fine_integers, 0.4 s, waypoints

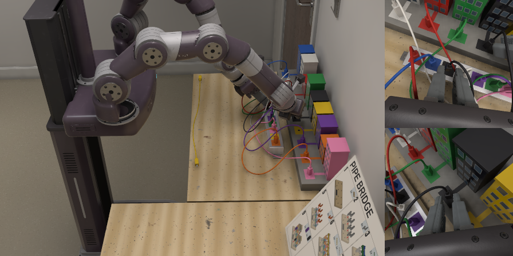R 624 -17 67, 33 58 -75, 87 -49 0, 18. L 529 69 69, 63 11 -77, 18 -98 1, 18. Base. Camera 364 -1375 1049, -5 79 -61, 100 3 -5
62401,-1689,6696,-22831,-13276,-8687,1787,52928,6879,6863,-28922,-2666,-10411,1783,0,0,0

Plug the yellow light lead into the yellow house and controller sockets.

58040,-5165,13373,-24719,-13824,-9761,1787,48767,8372,11742,-27462,2358,-8926,1786,2,3,1
